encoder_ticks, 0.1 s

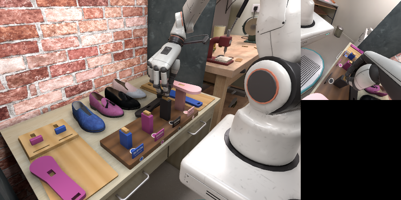R joints 29 15 117 9 84 -162, 442 -89 167, 0 0 -100, -1 100 0, 0, tips 22 56 176, 34 74 178, 9 73 178, -14 57 94, -30 56 84. Torso joints 508. Base. Camera 28 453 495, 60 -64 -48, -73 -68 0
2375,2224,3383,2155,3003,208,0,22,56,176,34,74,178,9,73,178,-14,57,94,-30,56,84,508,0,0,2048

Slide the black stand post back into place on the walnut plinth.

2375,2227,3383,2158,2999,208,0,22,61,175,33,71,177,9,71,177,-14,57,93,-30,55,85,508,0,0,2048
